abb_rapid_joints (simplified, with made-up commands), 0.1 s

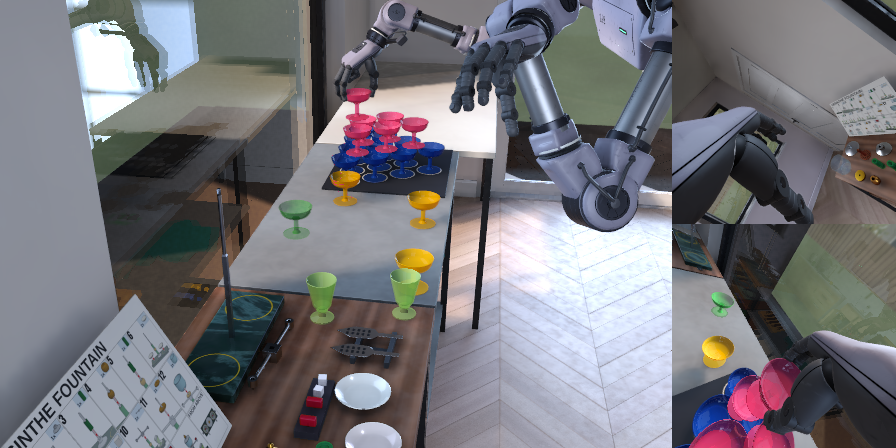R joints 23 41 86 55 -76 -24, 560 -489 238, 0 0 -100, 93 37 0, 64, tips 15 9 124, 24 88 125, 5 89 125, -12 43 56, -28 40 51. L joints 20 19 138 -39 -109 8, 386 465 476, 10 57 -81, -68 -56 -48, 96, tips 15 12 123, 26 -105 124, 5 -106 125, -16 -106 122, -40 -102 103. Torso joints 740. Base. Camera 555 1379 762, 3 -90 -44, -100 -3 -1
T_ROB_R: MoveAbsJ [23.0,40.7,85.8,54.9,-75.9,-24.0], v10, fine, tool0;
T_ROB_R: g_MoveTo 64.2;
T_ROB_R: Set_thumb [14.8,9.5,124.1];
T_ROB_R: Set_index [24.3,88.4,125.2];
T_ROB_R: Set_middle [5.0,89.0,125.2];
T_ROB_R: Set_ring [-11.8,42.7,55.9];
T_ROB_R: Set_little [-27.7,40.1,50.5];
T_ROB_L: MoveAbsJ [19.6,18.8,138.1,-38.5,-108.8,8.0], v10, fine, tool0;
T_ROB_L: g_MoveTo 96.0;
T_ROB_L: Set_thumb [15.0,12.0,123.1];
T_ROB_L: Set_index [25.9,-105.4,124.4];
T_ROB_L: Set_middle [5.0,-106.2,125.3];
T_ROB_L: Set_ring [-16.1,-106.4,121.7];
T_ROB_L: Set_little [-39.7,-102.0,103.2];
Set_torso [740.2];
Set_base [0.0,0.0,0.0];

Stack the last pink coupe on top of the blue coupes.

T_ROB_R: MoveAbsJ [23.1,46.0,79.7,58.9,-72.1,-25.0], v400, fine, tool0;
T_ROB_R: g_MoveTo 49.5;
T_ROB_R: Set_thumb [15.7,24.6,123.1];
T_ROB_R: Set_index [23.3,79.8,125.3];
T_ROB_R: Set_middle [5.0,81.4,124.5];
T_ROB_R: Set_ring [-11.6,42.7,55.8];
T_ROB_R: Set_little [-27.3,39.3,51.0];
T_ROB_L: MoveAbsJ [19.6,18.7,138.1,-38.7,-108.7,7.9], v10, fine, tool0;
Set_base [0.0,-0.1,0.0];
